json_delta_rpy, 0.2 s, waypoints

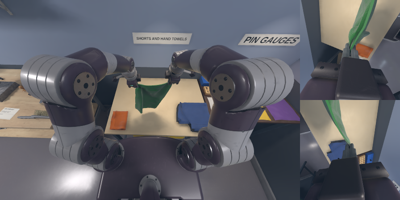R 459 -128 1229, 32 1 -95, 95 3 32, 2. L 454 92 1206, 31 -7 -95, -95 -4 -31, 7. Base. Head 0 56. Camera 13 -1 1692, 56 0 -83, 0 -100 0

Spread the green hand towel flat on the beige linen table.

{"right": {"position": {"x": 2.0, "y": 5.3, "z": 7.1}, "rotation": {"roll": -0.5, "pitch": -1.6, "yaw": 3.2}, "grip": 0.00}, "left": {"position": {"x": -10.0, "y": -2.1, "z": -32.1}, "rotation": {"roll": -7.9, "pitch": 1.3, "yaw": 2.8}, "grip": 0.05}}
